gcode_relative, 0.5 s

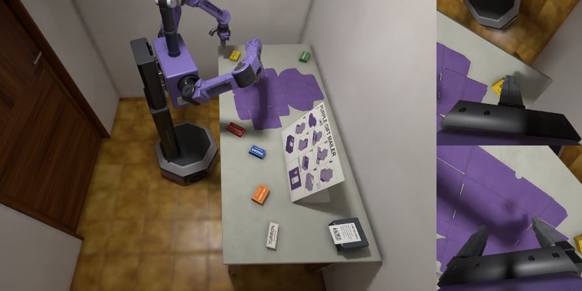R 471 -101 115, 0 0 -100, -45 89 0, 94. L 419 225 116, 0 0 -100, 0 100 0, 0. Base. Camera -127 -1141 1193, 18 50 -85, 93 -36 -1

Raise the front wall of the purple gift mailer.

T1 G91 G1 X-0.1 Y0.4 Z0.7
T2 G91 G1 X-0.1 Y0.5 Z-0.2 A0.0 B0.0 C0.0 S0.1
M100 (base) 0.2 0.0 -10.0
